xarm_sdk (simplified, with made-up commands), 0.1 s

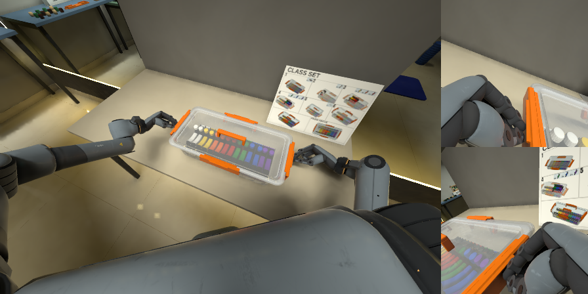R 357 -381 117, 18 83 -53, 98 -20 1, 0, tips 16 43 119, 24 49 123, 6 47 122, -14 43 57. L 646 98 118, -17 -83 -53, -98 20 0, 0, tips 16 -41 123, 24 -52 124, 6 -50 124, -13 -41 61. Base. Camera 120 -14 659, 55 -11 -83, -20 -98 0
right.set_servo_cartesian([357.1, -380.6, 116.5, 179.2, -58.1, 78.9])
right.set_gripper_position(0)
right.move_thumb(15.8, 42.8, 118.9)
right.move_index(23.7, 48.9, 123.2)
right.move_middle(5.6, 46.7, 121.9)
right.move_ring(-13.5, 42.5, 57.2)
left.set_servo_cartesian([646.3, 98.4, 118.1, -180.0, -57.9, -101.5])
left.set_gripper_position(0)
left.move_thumb(15.6, -41.5, 123.3)
left.move_index(23.9, -52.3, 124.5)
left.move_middle(5.6, -50.2, 124.3)
left.move_ring(-13.3, -41.3, 60.9)
base.move(0.0, 0.0, 0.0)

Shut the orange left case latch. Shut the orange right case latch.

right.set_servo_cartesian([358.6, -373.8, 117.4, 179.0, -58.3, 79.3])
right.move_thumb(16.8, 43.8, 117.9)
right.move_index(23.7, 46.9, 123.2)
right.move_middle(5.6, 46.7, 122.9)
right.move_ring(-13.5, 43.5, 55.2)
left.set_servo_cartesian([642.6, 90.0, 118.0, -179.9, -57.9, -101.6])
left.move_thumb(19.6, -65.5, 111.3)
left.move_index(22.9, -38.3, 118.5)
left.move_middle(5.6, -39.2, 117.3)
left.move_ring(-13.3, -41.3, 60.8)
